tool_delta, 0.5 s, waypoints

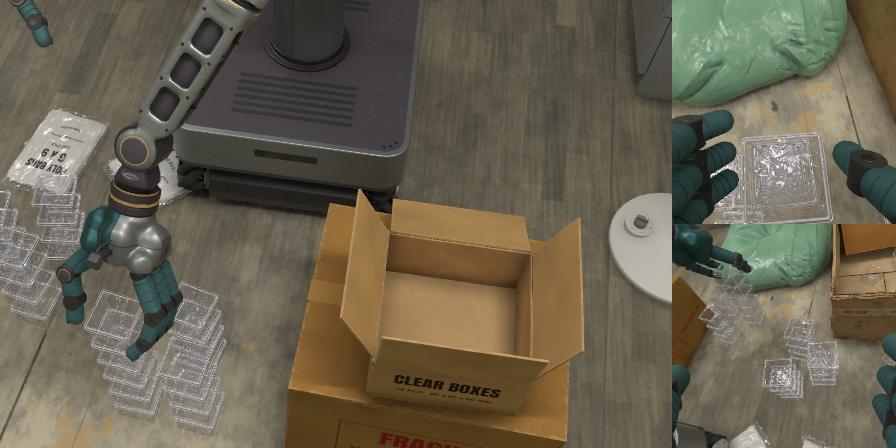R -594 1300 1303, 21 62 -76, -97 25 -7, 202, tips 0 -119 232, 37 116 235, 0 116 235, -37 116 235. L -306 1475 802, -20 84 -51, -94 -1 35, 105, tips 0 68 232, 37 -65 235, 0 -65 235, -37 -65 235. Camera 1826, 5 82 57, 100 -6 0

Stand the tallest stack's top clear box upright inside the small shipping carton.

R500500500500500500500 L500500500500500500474t500486500i500515500m500515500r500515500
